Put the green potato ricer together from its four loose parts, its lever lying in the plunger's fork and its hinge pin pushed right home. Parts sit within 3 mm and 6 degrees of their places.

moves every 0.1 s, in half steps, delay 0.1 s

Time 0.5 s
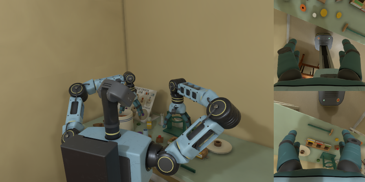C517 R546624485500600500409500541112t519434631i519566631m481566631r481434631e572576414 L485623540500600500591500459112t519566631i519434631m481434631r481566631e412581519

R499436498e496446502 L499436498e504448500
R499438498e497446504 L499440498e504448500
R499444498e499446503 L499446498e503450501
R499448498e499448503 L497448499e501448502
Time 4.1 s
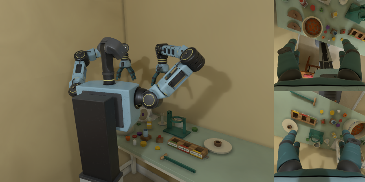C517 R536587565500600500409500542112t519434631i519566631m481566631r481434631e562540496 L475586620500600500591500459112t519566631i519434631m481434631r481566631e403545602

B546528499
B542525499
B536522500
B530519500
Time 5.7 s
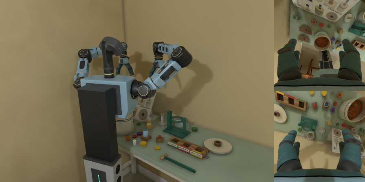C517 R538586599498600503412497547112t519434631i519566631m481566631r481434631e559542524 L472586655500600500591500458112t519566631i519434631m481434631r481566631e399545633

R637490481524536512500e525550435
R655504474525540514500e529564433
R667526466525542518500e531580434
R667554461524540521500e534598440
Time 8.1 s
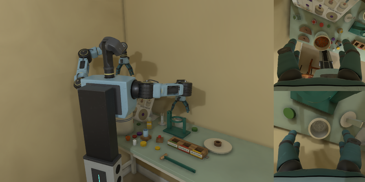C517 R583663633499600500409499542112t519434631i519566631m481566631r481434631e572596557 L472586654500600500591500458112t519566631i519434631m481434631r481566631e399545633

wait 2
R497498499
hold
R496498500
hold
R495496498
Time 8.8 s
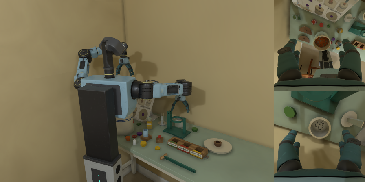C517 R583663633500600500409500541112t519434631i519566631m481566631r481434631e572596558 L472586654500600500591500458112t519566631i519434631m481434631r481566631e399545633

hold
hold
hold
R499506498t500505500i500495500m500495500r500505500
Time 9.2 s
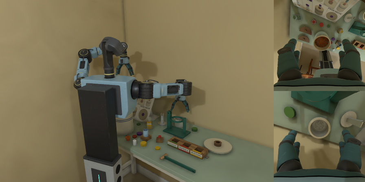C517 R582663633500600500409500541112t519434631i519566631m481566631r481434631e572596558 L472586654500600500591500458112t519566631i519434631m481434631r481566631e399545633

R499516498
R499532498502500499500t500505500
R496542497t500502501i500496501m500496501r500504501
R496540497t500506501i500490502m500490502r500510502
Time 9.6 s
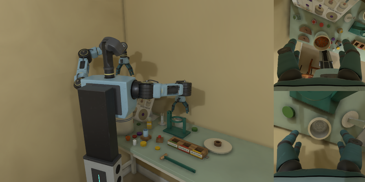C517 R583668633500600500409500541105t519440631i519561631m481561631r481439631e572598558 L472586654500600500591500458112t519566631i519434631m481434631r481566631e399545633

R496530497t500502501i500498501m500498501r500502501
R497516499t500504500i500494501m500494501r500506501
Rt500497498i500504498m500504498r500496498
Rt500497498
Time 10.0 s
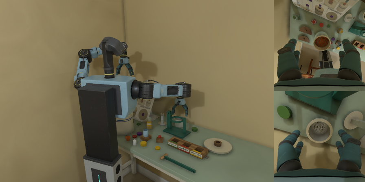C517 R582672633500600500409500541096t519443632i519555633m481555633r481445633e571600558 L472586654500600500591500458112t519566631i519434631m481434631r481566631e399545633

Rt500497499
hold
hold
Ri500501500m500501500r500499500
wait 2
R498506496t500503501i500495501m500495501r500505501
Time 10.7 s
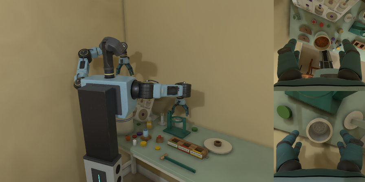C517 R582672633500600500409500541104t519440631i519560631m481560631r481440631e571600558 L472586654500600500591500458112t519566631i519434631m481434631r481566631e399545633

R498514496t500507501i500489502m500489502r500511502
R496528497t500503501i500496501m500496501r500504501
R496536497t500499499i500502499m500502499r500498499
R497540499t500497499
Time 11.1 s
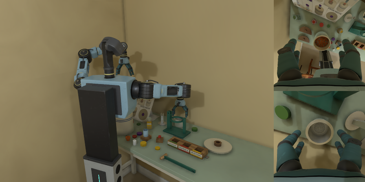C517 R582676633500600500409500541094t519444632i519555632m481555632r481445632e571601559 L472586654500600500591500458112t519566631i519434631m481434631r481566631e399545633

R497536499
R496530497t500499500
R498522496
R498512496
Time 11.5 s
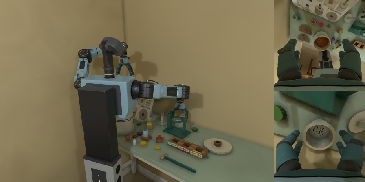C517 R582681633500600500409500541100t519442631i519558631m481558631r481442631e570603560 L472586654500600500591500458112t519566631i519434631m481434631r481566631e399545633

hold
R497500499
Rt500506500i500493500m500493500r500507500
Rt500512500i500487500m500487500r500513500
Rt500512500i500487500m500487500r500513500
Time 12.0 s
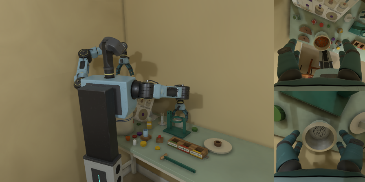C517 R582683633500600500409500541098t519443631i519557631m481557631r481443631e569604560 L472586654500600500591500458112t519566631i519434631m481434631r481566631e399545633

Rt500501500i500497500m500497500r500503500
Rt500503501i500493501m500493501r500507501
Rt500508501i500487501m500486501r500514501
Rt500511501i500484501m500483501r500517501
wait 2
R497488499
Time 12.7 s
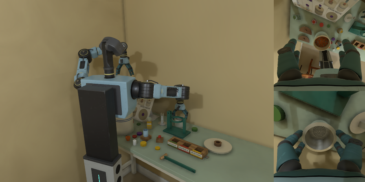C517 R582683633500600500409500541081t519451632i519549631m481549631r481451631e569604560 L472586654500600500591500458112t519566631i519434631m481434631r481566631e399545633

R497476499
R496456497
R496436497
R492410497
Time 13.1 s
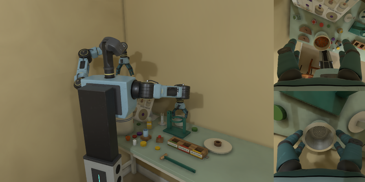C517 R582678633500600500409500541081t519451632i519549631m481549631r481451631e571602559 L472586654500600500591500458112t519566631i519434631m481434631r481566631e399545633

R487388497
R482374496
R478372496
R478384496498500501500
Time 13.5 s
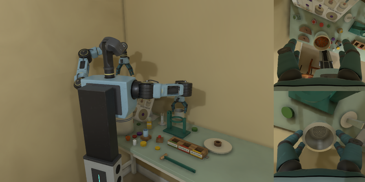C517 R581662633500600501409500541081t519451632i519549631m481549631r481451631e573596556 L472586654500600500591500458112t519566631i519434631m481434631r481566631e399545633

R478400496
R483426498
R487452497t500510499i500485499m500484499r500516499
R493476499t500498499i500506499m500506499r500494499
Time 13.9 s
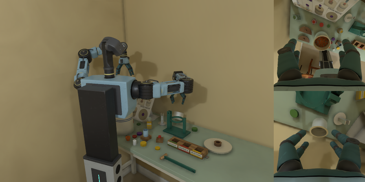C517 R577643632500600500409500541059t519460632i519536632m481535632r481464632e573590555 L472586654500600500591500458112t519566631i519434631m481434631r481566631e399545634

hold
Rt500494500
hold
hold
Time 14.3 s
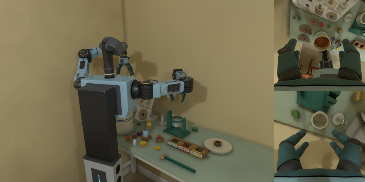C517 R577641632500600500409500541068t519458631i519541631m481541631r481459631e573589555 L472586654500600500591500458112t519566631i519434631m481434631r481566631e399545634

hold
hold
R496508497500498500500t500492499i500509500m500509500r500491500
R497520495499494503500t500483499i500518500m500518500r500482500
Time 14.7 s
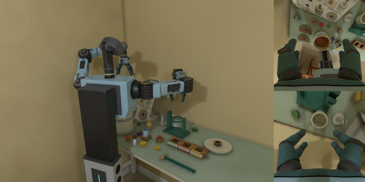C517 R577642632500600500409500541072t519456631i519544631m481544631r481456631e573589555 L472586654500600500591500458112t519566631i519434631m481434631r481566631e399545633

R496538493496490505500t500484500i500516500m500516500r500484500
R497554490494486505500
R495564491495484507500
R495568491495482507500
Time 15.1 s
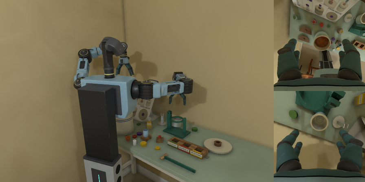C517 R577650631497600497406498534103t519440631i519559631m481559631r481441631e573593556 L472586654500600500591500458112t519566631i519434631m481434631r481566631e399545633

R495568491493482508500
R494568489493482508500
R494564489494486505500
R495556491497490504500
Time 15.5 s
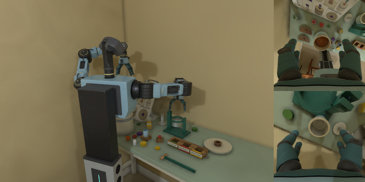C517 R576663630492599492403494524104t519440631i519560631m481560631r481440631e572597558 L472586654500600500591500458112t519566631i519434631m481434631r481566631e399545633

R495546494
R495536494
R495520496500498500500
hold
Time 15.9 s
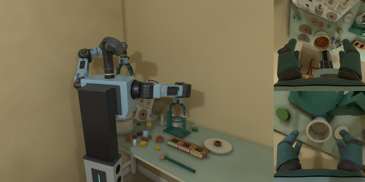C517 R576670629491599491403493522104t519440631i519560631m481560631r481440631e571600559 L472586654500600500591500458112t519566631i519434631m481434631r481566631e399545633

hold
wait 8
R498498496
hold
hold
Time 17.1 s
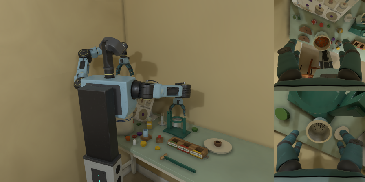C517 R576670629491599491403493521104t519440631i519560631m481560631r481440631e571600558 L472586654500600500591500458112t519566631i519434631m481434631r481566631e399545633

hold
R499506498498500501500t500502500i500496501m500496501r500504501
R499514498496500505500t500505501i500491502m500491502r500509502
R499528498492500506500t500501500i500499500m500499500r500501500
R497538499489500510500i500501500m500501500r500499500
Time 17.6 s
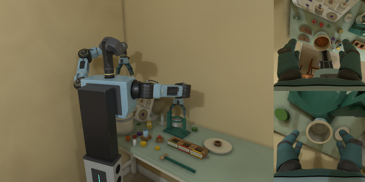C517 R576672629490599490403492521096t519443632i519555632m481555632r481445632e570601560 L472586654500600500591500458112t519566631i519434631m481434631r481566631e399545633

R497540499491502509500t500499499i500503499m500504499r500497499
R496536497494502505500i500502499m500502499r500498499
R495528496
R495522494
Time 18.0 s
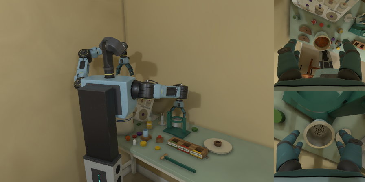C517 R576678629485598484403489523099t519442631i519557631m481558631r481442631e567605565 L472586654500600500591500458112t519566631i519434631m481434631r481566631e399545633

R495512496
hold
hold
Rt500507500i500494500m500494500r500506500
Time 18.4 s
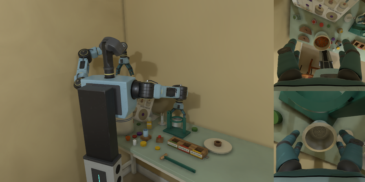C517 R575681628485598484403489523100t519442631i519558631m481558631r481442631e566605565 L472586654500600500591500458112t519566631i519434631m481434631r481566631e399545633

Rt500513500i500488500m500488500r500512500
Rt500513500i500488500m500488500r500512500
Rt500502500i500497500m500497500r500503500
Rt500504501i500493501m500492501r500507501
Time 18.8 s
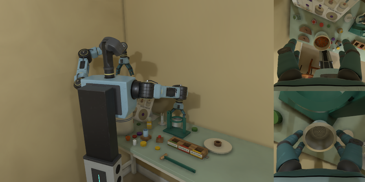C517 R575681628485598484403489523083t519451631i519550631m481551631r481450631e566605565 L472586654500600500591500458112t519566631i519434631m481434631r481566631e399545633

Rt500508501i500487501m500485501r500513501
Rt500511501i500484501m500483501r500517501
hold
hold
R499490498502498499500
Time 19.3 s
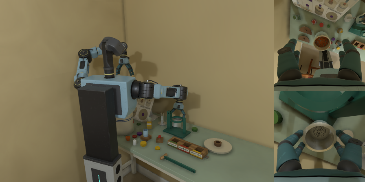C517 R575681628485598484403489523080t519453631i519549631m481549631r481451631e567605565 L472586654500600500591500458112t519566631i519434631m481434631r481566631e399545633

R500478500504498498500
R501462502504498495500
R501450502506498495500
R500436504511498490500
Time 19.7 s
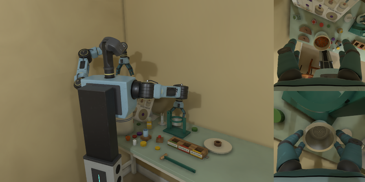C517 R576676629487598487403490521080t519453631i519549631m481549631r481451631e568603562 L472586654500600500591500458112t519566631i519434631m481434631r481566631e399545633

R501426506514496488500
R502416508514496488500
R501412506514494488500
R500408504511496490500
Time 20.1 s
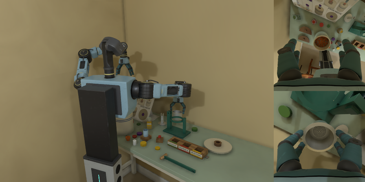C517 R577662630495600495402496518080t519453631i519549631m481550631r481451631e572597557 L472586654500600500591500458112t519566631i519434631m481434631r481566631e399545633

R499408503507496492500
R499410503506498495500
R498416501504498495500
R497432499
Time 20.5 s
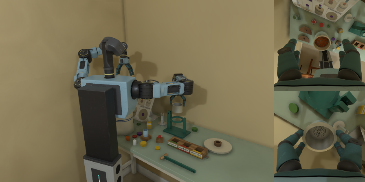C517 R577647631499600499401499516080t519453631i519549631m481550631r481451631e574592555 L472586654500600500591500458112t519566631i519434631m481434631r481566631e399545633

R497452499
R497472499502500499500
hold
hold
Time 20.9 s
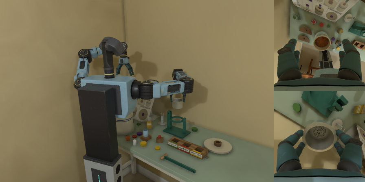C517 R577641631500600500401500516080t519453631i519549631m481550631r481451631e574590554 L472586654500600500591500458112t519566631i519434631m481434631r481566631e399545633

hold
hold
B500500494
B500500483
B500500469
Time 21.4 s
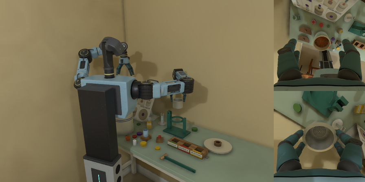C517 R578641630500600500402500517080t519453631i519549631m481550631r481451631e574590554 L473586654500600500590500457112t519566631i519434631m481434631r481566631e400545634

B500501458
B500501448
B500500439
B501500432
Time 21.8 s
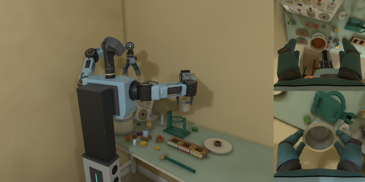C517 R591641608500600500406500533080t519453631i519549631m481550631r481451631e574590532 L491586649500600500582500443112t519566631i519434631m481434631r481566631e416545641

R498498496 B501501427
B500501424
B500501423
B500501425
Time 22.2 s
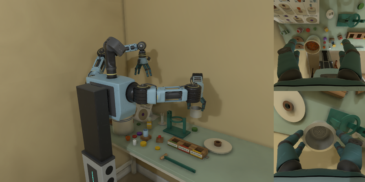C517 R601641579500600500414500551080t519453631i519549631m481550631r481451631e571590512 L512586638500600500569500428112t519566631i519434631m481434631r481566631e433545645

B500501428
B500500433
B501500440
B501500450
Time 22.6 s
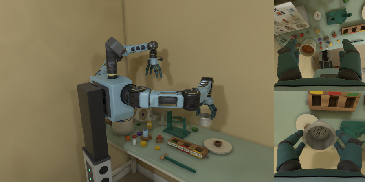C517 R606641546500600501427500568080t519453631i519549631m481550631r481451631e562590486 L531586623500600500553500415112t519566631i519434631m481434631r481566631e456545646

B500501461
B500501472
B500500484
hold
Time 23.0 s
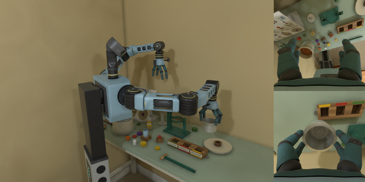C517 R606641528500600500435500576080t519453631i519549631m481550631r481451631e554590471 L540586613500600500543500410112t519566631i519434631m481434631r481566631e470545644

hold
hold
hold
hold
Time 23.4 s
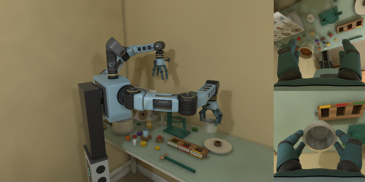C517 R606641528500600500435500576080t519453631i519549631m481550631r481451631e554590471 L540586613500600500543500410112t519566631i519434631m481434631r481566631e471545644

hold
R493494508500496500500t499509500i501485501m501483501r501516501 L497508504500498500500t500489500i500511500m500511500r500489500
R488492520500490500500 L498522510500496500500t500488500i500512500m500512500r500488500
R477488539500480500500 L500544518500490500500t500489500i500511500m500511500r500489500
R468482559500470500500 L501566529500486500500t500489499i500511499m500511499r500489499
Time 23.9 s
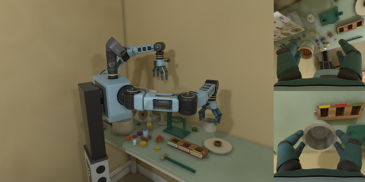C517 R605640530500600500432500573080t519453631i519549632m481550631r481451632e554590472 L540588614500600500544500410096t519556631i519443632m481443632r481557631e471546645

R455476584500454500500 L504592538500478500500t500489500i500511500m500511500r500489500
R445472603500442500500 L503610546499474498500t500488500i500511500m500511500r500489500
R438470615500430500500 L505624549499470498500t500488500i500512500m500512500r500488500e499540530
R433468623500422500500 L505628549499468498500t500488500i500511500m500511500r500488500e504540525
